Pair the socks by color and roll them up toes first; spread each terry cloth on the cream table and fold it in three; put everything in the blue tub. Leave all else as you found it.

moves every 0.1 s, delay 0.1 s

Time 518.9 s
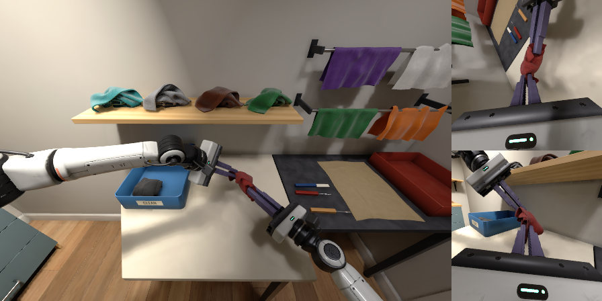C538 R522611337437500578578507562008e594608216 L508603349562569537465567434007e400547290 E500538

L494495501
L493496502
L492496502
L494496502
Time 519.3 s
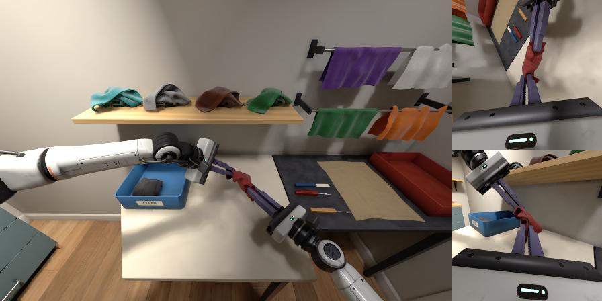C538 R522611338437500578578507562008e594608216 L506601349562569537465567434007e398546289 E500538

L496496502
hold
L497499502
hold
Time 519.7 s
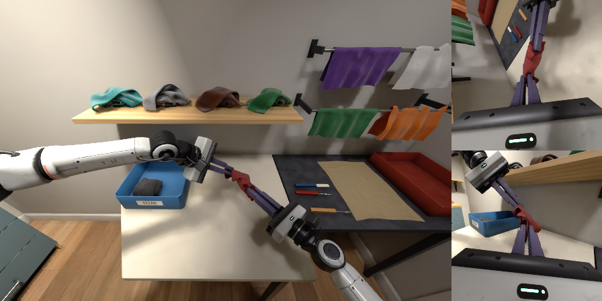C538 R522610338437500578578507563008e594608216 L505600349562569537464567435007e397545289 E500538

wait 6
L500500500500500500500
hold
hold
hold
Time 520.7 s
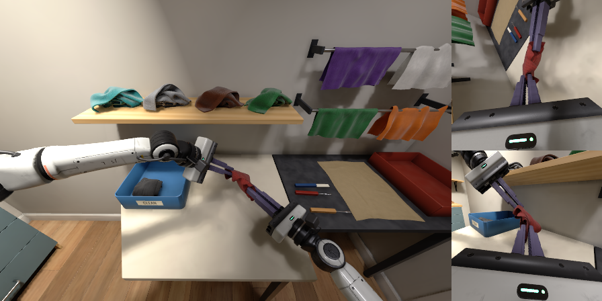C538 R522610338437500578578507563008e594608216 L505600349562569536464566434007e397545289 E500538

hold
L499499501500500500504
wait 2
L499499501501499500500
L500501500500499500497
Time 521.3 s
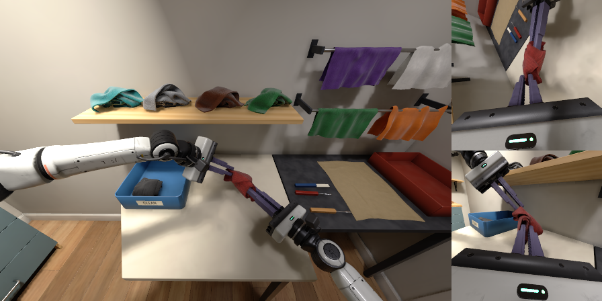C538 R522611338437500578578507562008e594608216 L505600349562569536464566434011e397545289 E500538

L500501500500500500500
hold
hold
hold
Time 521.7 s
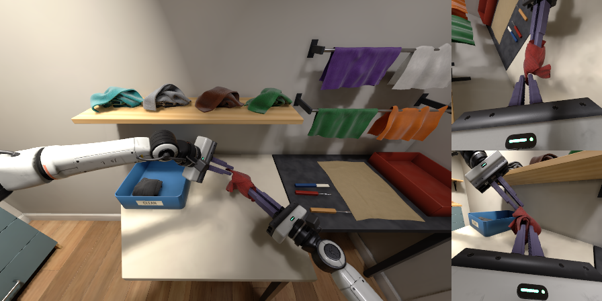C538 R522611337438500578578507562008e594608216 L504600350562569537464567435010e397545288 E500538

L500500499500500500505
hold
hold
hold
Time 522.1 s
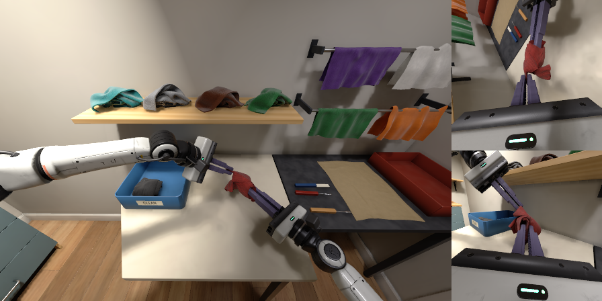C538 R522611337438500578578507562008e595608216 L504600349562569537464567435005e397545288 E500538

L500500500500500500497
hold
hold
L500500500500500500505
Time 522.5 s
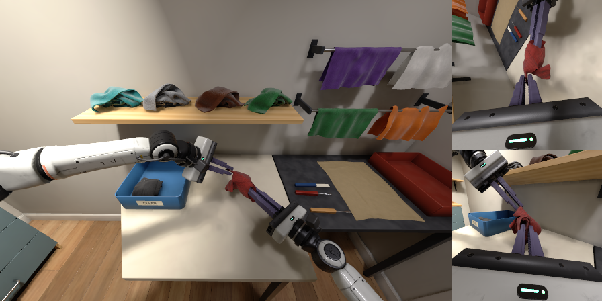C538 R522611337438500578578507562008e595608216 L504600349562569537464567435005e397545288 E500538

hold
hold
hold
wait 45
L495493498500499500529
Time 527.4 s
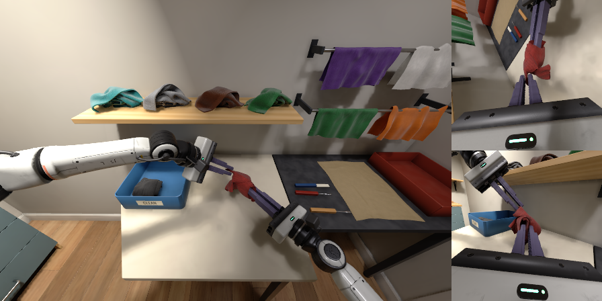C538 R522611337438500578578507562008e595608216 L504600349562569537464567435010e397545288 E500538

L488486496
L482487491499501503500
L479492486498504507500
L477497483496505510500
